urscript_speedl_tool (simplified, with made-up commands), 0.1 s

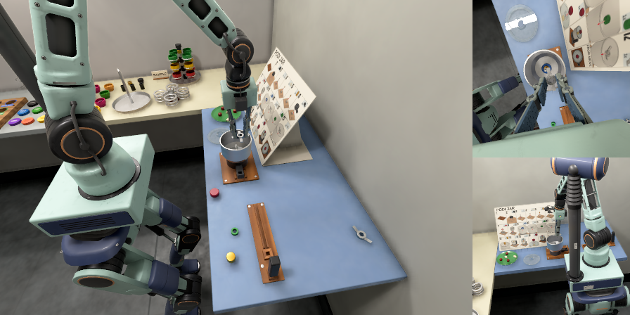R -11 463 592, -1 99 13, 99 -1 14, 24. Base. Camera 1435, -4 70 71, 100 5 0

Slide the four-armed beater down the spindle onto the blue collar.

speedl(in_tool([0.032, -0.027, 0.041, 0.00, 0.00, 0.00]), a=5)
rq_move(219)
set_base([0.000, 0.000, 0.00])
